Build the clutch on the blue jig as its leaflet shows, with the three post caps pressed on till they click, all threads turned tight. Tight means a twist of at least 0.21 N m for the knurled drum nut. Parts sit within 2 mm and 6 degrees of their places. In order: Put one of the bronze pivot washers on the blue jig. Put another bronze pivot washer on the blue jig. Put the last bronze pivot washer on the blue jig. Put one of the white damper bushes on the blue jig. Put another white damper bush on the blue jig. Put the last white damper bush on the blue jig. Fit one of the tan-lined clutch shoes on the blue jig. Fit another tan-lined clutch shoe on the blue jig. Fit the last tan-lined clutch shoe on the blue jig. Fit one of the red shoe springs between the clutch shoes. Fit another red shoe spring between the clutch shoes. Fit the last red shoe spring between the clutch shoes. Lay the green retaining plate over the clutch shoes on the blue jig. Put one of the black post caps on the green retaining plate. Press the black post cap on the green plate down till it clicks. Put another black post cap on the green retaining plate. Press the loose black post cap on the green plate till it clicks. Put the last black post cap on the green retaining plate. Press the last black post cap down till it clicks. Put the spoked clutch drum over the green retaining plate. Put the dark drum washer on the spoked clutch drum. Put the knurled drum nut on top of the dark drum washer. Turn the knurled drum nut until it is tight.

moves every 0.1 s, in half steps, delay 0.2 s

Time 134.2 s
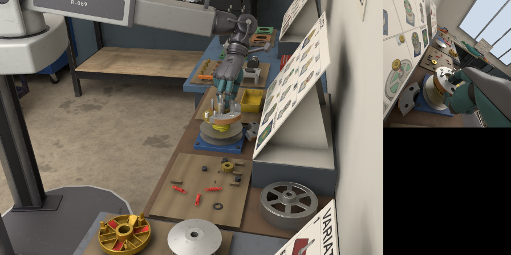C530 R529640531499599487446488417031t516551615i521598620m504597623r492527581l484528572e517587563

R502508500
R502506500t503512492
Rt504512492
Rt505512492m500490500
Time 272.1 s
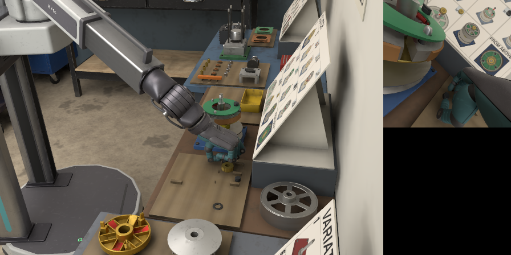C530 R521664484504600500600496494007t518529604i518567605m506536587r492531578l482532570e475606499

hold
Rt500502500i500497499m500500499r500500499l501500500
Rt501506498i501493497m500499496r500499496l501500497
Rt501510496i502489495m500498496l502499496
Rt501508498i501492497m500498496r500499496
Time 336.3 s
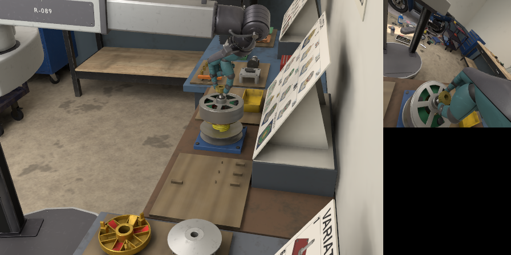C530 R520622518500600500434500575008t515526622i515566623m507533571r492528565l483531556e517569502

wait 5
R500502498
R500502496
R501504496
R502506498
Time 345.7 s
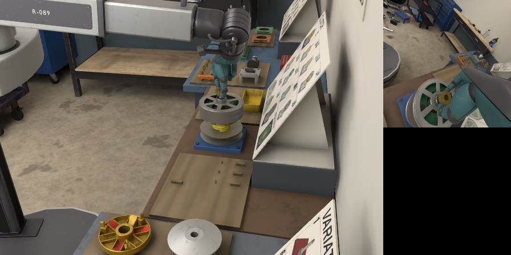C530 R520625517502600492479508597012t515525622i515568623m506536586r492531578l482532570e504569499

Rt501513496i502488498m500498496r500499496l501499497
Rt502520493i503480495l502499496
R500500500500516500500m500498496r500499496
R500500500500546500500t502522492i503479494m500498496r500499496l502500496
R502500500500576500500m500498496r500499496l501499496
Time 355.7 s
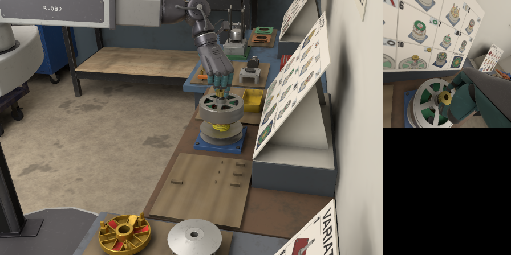C530 R520625517498600508539508408007t514527621i517566623m507532571r492528565l483531557e483569534

R502502500502612504500
R502502502500612504500
R502502502500612502500
R502502500502608502500
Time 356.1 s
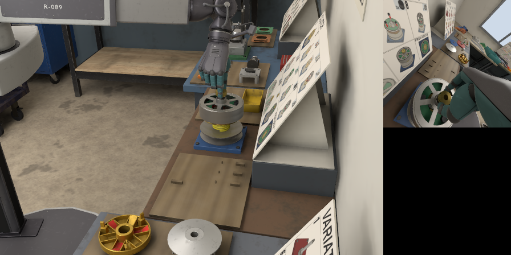C530 R520625517505600507457509410007t516527622i517566623m507533570r492528564l483531557e502569537

R502500500502570504500
R504500498502526502500
hold
hold
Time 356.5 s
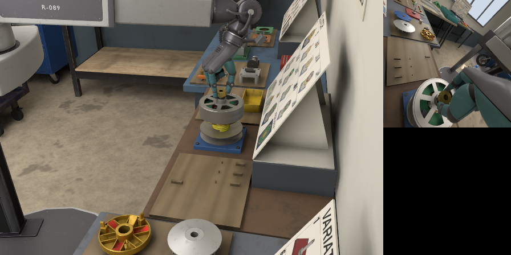C530 R520625517508600502410508458007t517527622i517566623m507533570r492528564l483531557e515570529

R502500498500500500500
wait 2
R502500498
Rt502513496i501485496
Rt501503499i500496499r500500499
Rt500499500i500501500r500500501
Rr499500500
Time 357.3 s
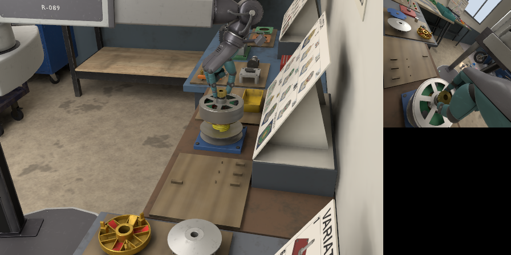C530 R520625517508600502408508463008t517527622i517566623m507533570r492528564l483531557e516570529

Rt500499500i500501500r500500499
Rr500500499
Rt501496500i501503500
Rt500495500i500506500m500501506r500500503l500500505
Rt499496500i499505500m499501511
Rt498499500i498503500m499502511r499502509l499501510
R502500498500490500500t498500500m499502510r499501506l500501506
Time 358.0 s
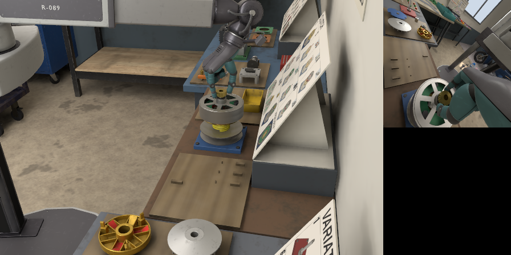C530 R520625517508600502408508463015t518522622i517571623m507533571r493528565l483531558e516570528

R502502498500460502500m500501503
R504502498500428500500m500501503r500501503l500501502
R504500500500406500500m500501503r500501503l500501502
R502498500498394500500l500501502
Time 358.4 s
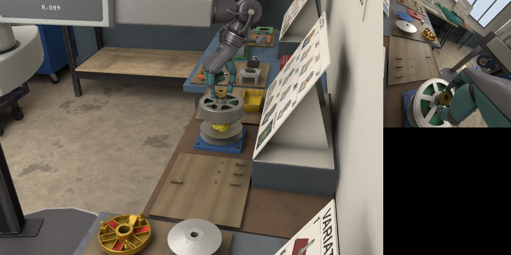C530 R520625517507600504413508451019t516521622i516574623m506535583r492530574l482531566e514570530

R502498500498390498500r499501503l500500504
R502498500498388498500m500501501
R502498500498388498500r500501501l500500503
R502500502500388498500
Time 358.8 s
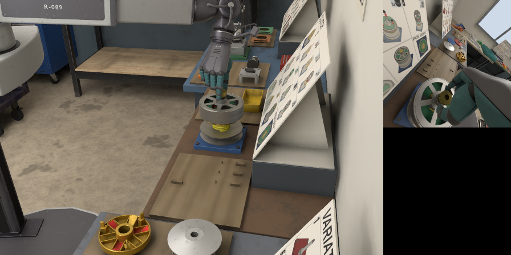C530 R521625517502600508471508405019t515521622i516574623m506536586r492531577l482532568e499570537

R502500502500388498500
R502498502500388498500
R500498500500388498500
R500500500500388498500
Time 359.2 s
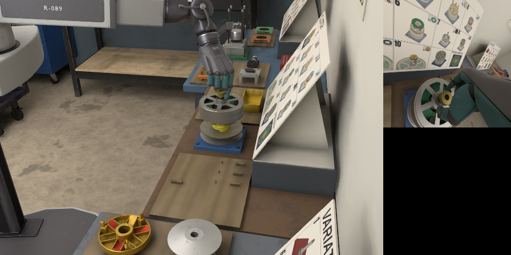C530 R521625517496600507544509410019t515521622i516574623m506536587r491532578l482532570e481569533

R500500500500390498500
R500498500502390498500
R500498498502388498500
R502500498502388498500
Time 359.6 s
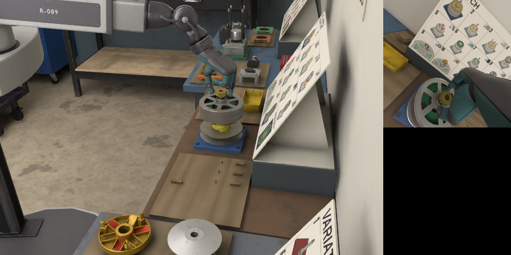C530 R520626518491600501596509474019t515521622i516574623m506536587r492532578l482532571e472569519

R502500498502388500500
R500500500502388500500
R500500500502388500500
R500500498500388502500
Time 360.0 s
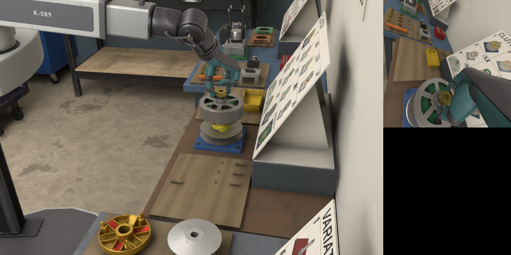C530 R520625517494600494577509563019t515521622i516574623m506536587r492532578l482532571e480569504

R500500498500388502500
R500498498502402502500
R502498498502446502500
R502498500500484502500
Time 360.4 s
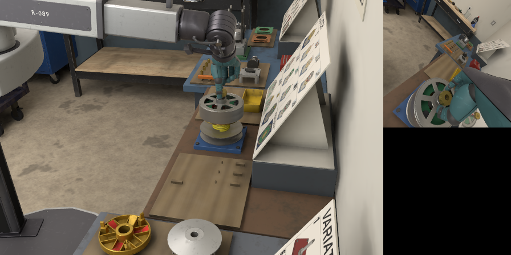C530 R520626517501600491504509600019t515521622i516574623m506536587r492532578l482532571e498570498

hold
R500500500500500502500
Rt500502500i500498500
Rt500505500i500495500
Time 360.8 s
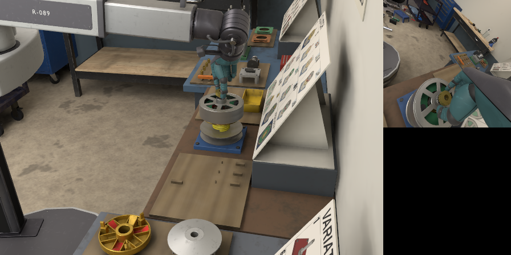C530 R520625517502600492480508598019t515521622i516574623m506536587r492532578l482532571e504570499

hold
Rt500504500i500495500
Rt500499500i500494499
Ri500494499
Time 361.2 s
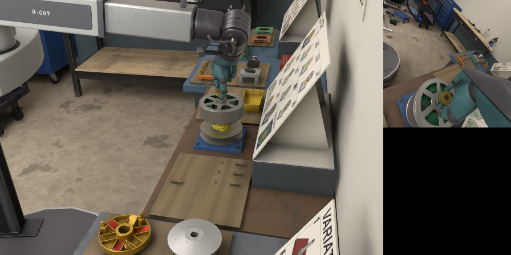C530 R520625517502600493480508598014t515524622i516570623m506536587r492532578l482532571e504570499

Rt500503499i500497499
Rt500511497i501490498m500499498r500499497l501500498
Rt501518495i502484497m500498496r500499496l502499496
Rt502519495i503481496m500498496r500499496
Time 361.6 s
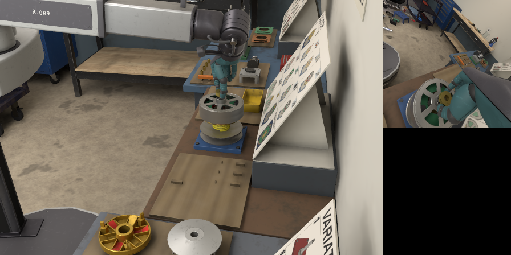C530 R520625517502600493480508598013t515524622i515567623m506536587r492532578l482532571e504570499

R502498500500510500500t502517495m500498496r500499496l502499496
R502498500500540500500t501510498i501488498m500498496r500499496l501499496
R504500500500570500500t501508498i500491498m500499496r500499496l501499496
R504500500500592500500m500499496r500499496l501499496
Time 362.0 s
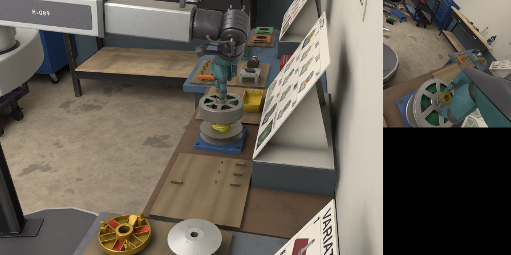C530 R520625517501600492487508599009t515526622i516566623m506534582r492530574l483531566e503570499

R504500498502606500500m501499496r500499496l501500496
R504500498502610498500t500511497i501489498m501499496r500499496
R502500498500612498500t501513496i502486497m500499496r500499496
R502498498500612498500t501515496i503484497m500499496r500499496l500501498
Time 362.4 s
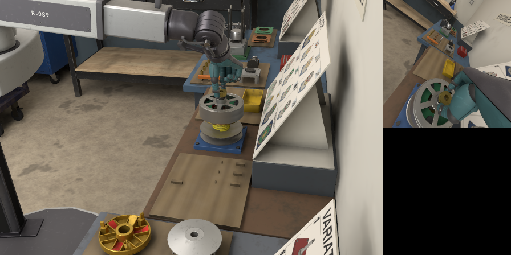C530 R520625518495600494555508583009t516525622i515567623m507533577r492529570l484530560e489570499

R502498498500610500500t501516495i503481496m500499496r500500496
R502500498500610500500t501518494i503479494r500500496
R502500498500610500500t502520494i502478494m500500497l500500499
R500500498500610500500m500501498r500500497
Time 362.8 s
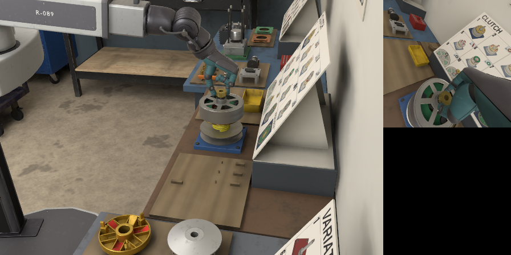C530 R520625517491600499597509524008t515526622i516566623m507532573r492528567l483531558e474569510

R500500498498610500500
R502500498498612500500
R501500496498612502500
R500500496500612504500
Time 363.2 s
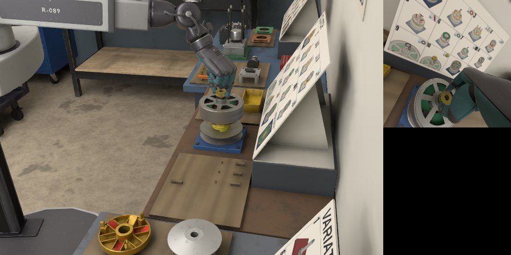C530 R521626517495600506576508436008t515527622i515567623m507533570r492528564l483531556e474569526

R498500498500612504500
R498500498500612504500
R498500498500612504500
R498500498500614504500
